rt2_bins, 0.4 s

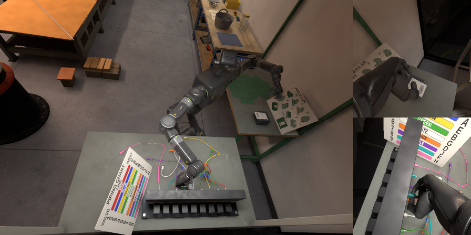R 416 -649 996, 52 2 -86, -71 -56 -44, 2, tips 17 34 106, 18 57 108, 7 45 63, -10 43 56, -22 42 51. L 372 368 1164, 7 -35 -93, -99 -17 -1, 14, tips 17 -27 106, 17 -68 108, 6 -44 74, -10 -41 66, -21 -39 60. Base. Camera 427 -941 2057, -34 47 -81, 66 74 15

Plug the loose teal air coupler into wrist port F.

0 130 125 129 128 128 128 255 128 128 128 128 128 128 128 128 128 128 128 128 128 128 128 128 129 128 128 128 128 217 128 128 128 128 128 128 128 128 128 128 128 128 128 128 128 128 128 128
